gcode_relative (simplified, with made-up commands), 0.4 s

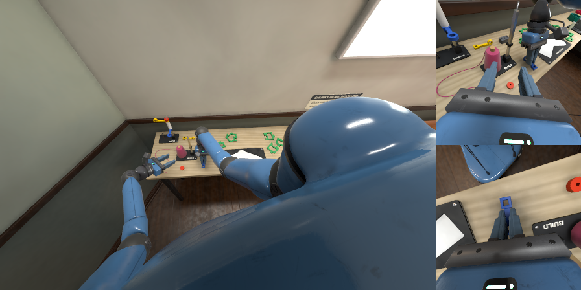R 516 -211 29, -28 20 -94, 58 82 1, 11. L 584 -33 141, 23 -88 -42, -97 -25 0, 47. Base. Camera 90 -40 895, 46 -31 -83, -56 -83 0

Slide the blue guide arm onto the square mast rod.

T1 G91 G1 X7.8 Y0.9 Z44.3 A1.2 B-9.0 C22.5 S0.0
